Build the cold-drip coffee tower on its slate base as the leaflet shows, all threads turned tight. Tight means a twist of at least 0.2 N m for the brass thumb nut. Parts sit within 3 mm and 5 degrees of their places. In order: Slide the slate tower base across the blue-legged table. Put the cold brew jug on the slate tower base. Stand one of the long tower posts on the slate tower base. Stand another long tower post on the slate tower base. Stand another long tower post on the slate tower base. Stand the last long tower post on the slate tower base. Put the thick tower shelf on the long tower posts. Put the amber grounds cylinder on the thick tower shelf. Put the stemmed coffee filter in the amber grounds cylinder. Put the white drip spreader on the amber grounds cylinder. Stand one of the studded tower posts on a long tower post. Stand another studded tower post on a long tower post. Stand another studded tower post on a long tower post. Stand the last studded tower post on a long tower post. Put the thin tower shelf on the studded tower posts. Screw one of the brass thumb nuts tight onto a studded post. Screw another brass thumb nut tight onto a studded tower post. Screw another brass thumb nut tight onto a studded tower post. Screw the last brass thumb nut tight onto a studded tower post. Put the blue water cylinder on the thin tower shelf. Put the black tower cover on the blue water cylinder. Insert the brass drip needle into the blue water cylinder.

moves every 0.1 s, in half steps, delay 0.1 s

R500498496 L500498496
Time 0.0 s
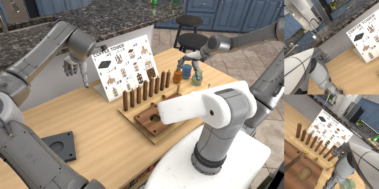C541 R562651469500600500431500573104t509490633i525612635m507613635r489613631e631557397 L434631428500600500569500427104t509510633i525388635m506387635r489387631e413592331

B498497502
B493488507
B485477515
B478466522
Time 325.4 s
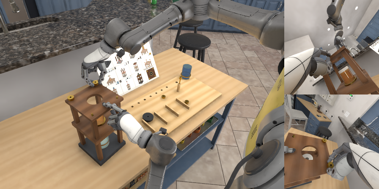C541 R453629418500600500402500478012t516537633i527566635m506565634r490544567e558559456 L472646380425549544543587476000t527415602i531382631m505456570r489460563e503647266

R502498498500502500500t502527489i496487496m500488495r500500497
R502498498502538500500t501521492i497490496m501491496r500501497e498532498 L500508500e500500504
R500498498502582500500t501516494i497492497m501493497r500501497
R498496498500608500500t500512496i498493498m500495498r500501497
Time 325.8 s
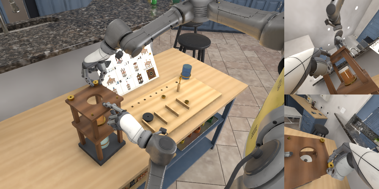C541 R453629418501600500400501506014t516536633i526567635m507566634r490545563e558564456 L472646380425549544543587476000t527415602i531382631m505456570r489460563e503647266

R498494496500614502500t500511497 L500508498i498521506
R498494494502616500500t500515496i498492498m500494498r499501498
R500494494504616500500t500514496i498493498e422512421
R502496496504616500500t500506498i499497499m500498499r500501500 Li498520505
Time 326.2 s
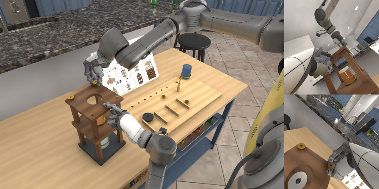C541 R453628418500600498437501578015t516535634i526567635m506566635r489546560e546569445 L472646380425549544542587476000t527415602i531382632m505456570r489460563e503647266

R502496496504612498500t500499500i500500499m500500499r501499501
R502498496502578498500i500501500e448512428
R500500498t500499500m500501500
R502500502502470498500i500501500
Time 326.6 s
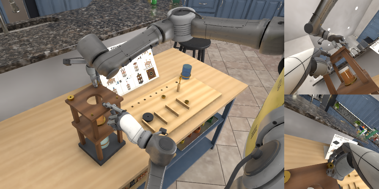C541 R453628417500600499485501599019t516533634i526569635m506568635r490545561e536571433 L472646380425549545542587476000t527415602i531382632m505456570r489460563e503647266

R504498502502418498500t500498500i500502500m500501500 Li499519504
R506498502500392500500t499495500i500505500m500505500r500500502e563482582
R504496502500386502500i500504500m500506500r500499506
R502498504498384500500e570484572
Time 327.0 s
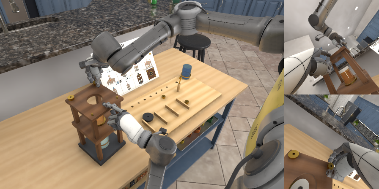C541 R453628417500600501428500569027t515529634i526573635m506572635r490544564e547568447 L472646380425549544542587476000t527415602i531382631m505456570r489460563e503647266

R502498504498384500500t500502500i500499500m501500500r500499508
R500496504498386502500t501505500i500495500m501496500e553478546 Li498519505
R500498502496390502500e527450523 Le498504502
R500498502496420502500t500501500i499495500m500496500e508448506
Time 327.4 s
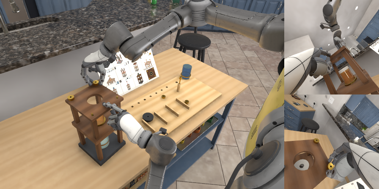C541 R453629418502600501400502493022t515532634i526570635m507571635r490543572e557562456 L472646380425549544543587476000t527415602i531381631m505456570r489460563e503648266

R500498502t500498500i499496500m500496500
R502502498498492502500t500507498i499498499m500498499r500500499 L500508498
R502500498t502524492i499491496m499492496r500500497
R500496500500532500500t504537484i498484493m499486492e498528500
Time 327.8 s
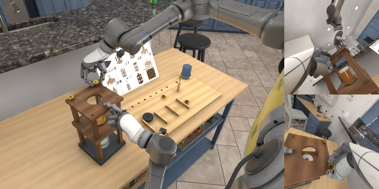C541 R453629418500600500402500478016t516534633i525567635m507567634r490543570e558558456 L472646380425549544542587476000t527415602i531382631m505456570r489460563e503646266

R498496500500576500500t504535484i497481493m499485493r500500497
R500494498500604500500t504535483i496480492m499485493r500500497
R500494496500614502500t504538480i496478491m499483492r500500497
R502496496502616502500t504536482i497479492m500485493r500500497
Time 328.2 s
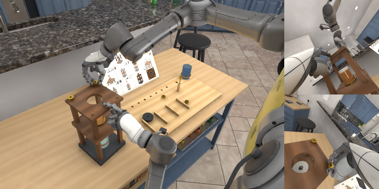C541 R453629418500600499409501542013t516537633i526567635m505565633r490543566e553566453 L472646380425549544543587476000t527415602i531381631m505456570r489460563e503647266

R502496496504616500500t503531486i497482493m500487494r500500497e428512428
R502496496502616498500t501515495i497492498m500494498r500500499 Li498519504
R502498496502616498500t500500499i499501500m499500500r500500502
R502498496504586498500t500499500i499501500
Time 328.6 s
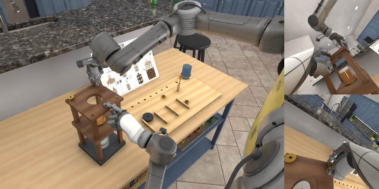C541 R453629418499600498471501596015t516536633i526567635m505566634r490543565e540570437 L472646380425549544543587476000t527415602i531382631m505456570r489460563e503647266

R500500498504540498500i500501500m500500499
R502500500502482498500i500501500m500500499e504492506
R504498502502428500500t500500499i500502500m501501500
R506496504500396500500t500497499i500504499m500504500
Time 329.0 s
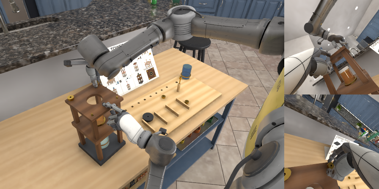C541 R453628417500600500465500594018t516534633i526569635m505568633r490543566e540569438 L472646380425549544543587476000t527415602i531382631m505456570r489460563e503647266

R506496504500386500500t499496500m500504500e569480582
R502496502498384500500i500501500 Li498519505
R500496502498384500500t499496501i500503501m501503501r500500504
R498496502496386502500t500500501i500499501m502499502r500500505e551482546
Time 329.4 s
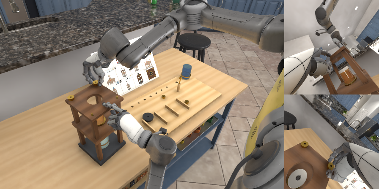C541 R453628418502600501407501537026t515530633i526572635m505572634r490543567e553566453 L472646380425549544543587476000t527415602i531382631m505456570r489460563e503647266

R500498502496388502500t500502501i500497501e531456527 Li499518505e502494500
R500496502496414502500m501497501e512444508
R500498502498458504500t501504500i499495500m500495500
R500500500t500502500i499498500m500498500
